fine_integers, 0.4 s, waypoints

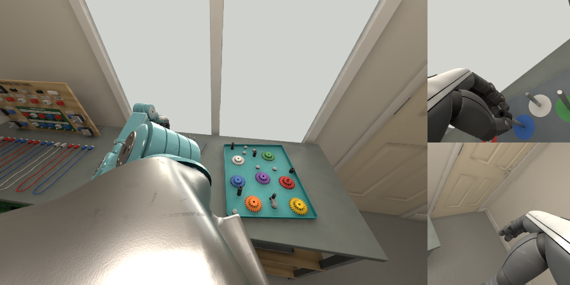R 459 -111 506, 0 0 -100, 100 0 0, 96, tips 15 -12 123, 21 106 124, 4 106 125. L 41 772 82, 0 0 -100, -36 -93 0, 9, tips 15 -35 124, 24 -60 125, 6 -60 125. Base. Head 71 42. Camera 92 79 578, 24 71 -66, 95 -32 0
45921,-11107,50569,-22209,-22209,13,9600,1501,-1199,12308,2122,10561,12426,403,10631,12533,4120,77205,8219,30867,-5677,55,938,1505,-3546,12382,2374,-5955,12507,609,-6012,12501,0,0,0,12431,7267

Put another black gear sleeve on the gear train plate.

45924,-11111,50563,-22208,-22210,14,9600,1500,-1198,12308,2123,10560,12426,403,10630,12534,4260,77149,7628,30867,-5671,42,0,1601,-4854,11966,2249,-5413,12275,554,-5273,12207,5,-11,-1,12422,7265
